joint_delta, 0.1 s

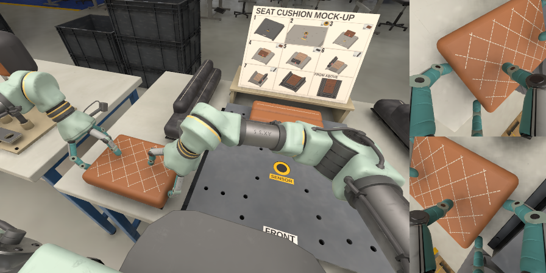R joints 77 -2 -83 106 -135 89 -8, 352 209 72, 1 46 -89, -3 -89 -46, 101, tips 0 -58 146, 50 31 146, -50 32 147. L joints 18 84 -17 103 -101 103 -109, 358 431 70, -1 -46 -89, -2 -89 46, 102, tips 0 58 147, 50 -32 146, -51 -32 146. Torso joints 267. Base. Head 17 46. Camera 101 27 524, 66 20 -72, 29 -96 0

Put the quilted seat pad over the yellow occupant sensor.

R501487500485499496499488t500500500i500498500m500496500 L503495501515500499517488t500500500i501502501m500502500
